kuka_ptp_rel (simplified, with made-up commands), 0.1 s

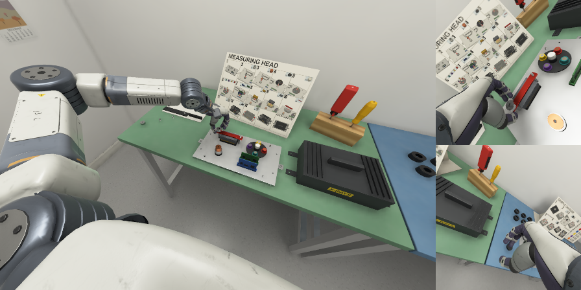R joints 124 105 -101 128 76 -82 35, 395 -456 187, 0 0 -100, 98 -21 0, 28, tips 15 26 125, 24 68 125, 7 68 125, -10 40 66, -21 40 59. L joints 101 58 -109 111 71 -47 36, 559 209 74, 0 0 -100, -90 44 0, 32, tips 15 -23 125, 24 -71 125, 6 -70 125, -10 -40 66, -21 -39 59. Torso joints 618. Base. Head 23 49. Camera 121 31 506, 60 26 -76, 39 -92 0

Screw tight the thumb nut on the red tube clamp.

R: GRIP(27.6)
L: PTP_REL {A1 -0.59, A2 -1.97, A3 0.80, A4 1.42, A5 -5.28, A6 -7.15, A7 13.18}
L: GRIP(32.2)
